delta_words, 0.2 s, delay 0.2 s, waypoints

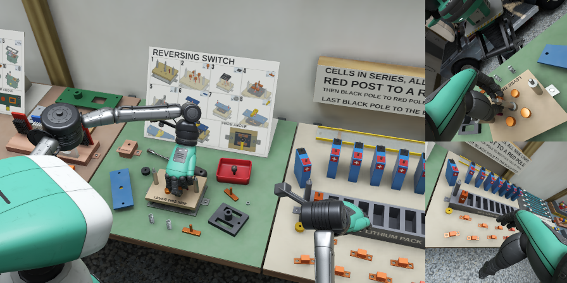R 218 857 585, 0 100 0, 68 0 73, 96, tips 15 -12 123, 21 106 124, 4 106 125, -13 107 122, -28 104 102. L -148 1004 869, 0 100 0, 32 0 95, 8, tips 14 -35 124, 24 -57 125, 5 -58 125, -10 -43 56, -22 -42 51. Base. Camera 1926, -4 69 72, 100 5 0

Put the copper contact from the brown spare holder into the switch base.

R right 1 away 1 L down 10 away 1 tipleft 1 close 8t502480493i498510496m500511495r500500500l501501500 B500500500
